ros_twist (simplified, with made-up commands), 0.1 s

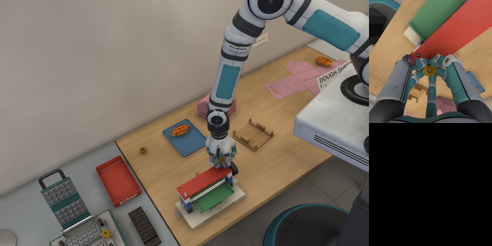R 398 279 903, 0 0 -100, 94 -34 0, 21, tips 0 -19 147, 15 -10 145, 12 13 146, -7 18 146, -20 -4 147. Base. Camera -137 824 1846, 58 -44 -69, -69 -71 -13

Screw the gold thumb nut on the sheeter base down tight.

twist: {linear: {x: 0.000, y: 0.000, z: 0.000}, angular: {x: 0.00, y: 0.00, z: 0.00}}
gripper: {position: 0.022}
thumb: {thumb_x: 0.000, thumb_y: 0.000, thumb_z: 0.000}
index: {index_x: 0.010, index_y: 0.005, index_z: 0.001}
middle: {middle_x: 0.000, middle_y: 0.000, middle_z: 0.000}
ring: {ring_x: -0.007, ring_y: 0.003, ring_z: -0.009}
little: {little_x: -0.012, little_y: -0.005, little_z: 0.001}
cmd_vel: {linear: {x: 0.000, y: 0.000}, angular: {z: 0.00}}
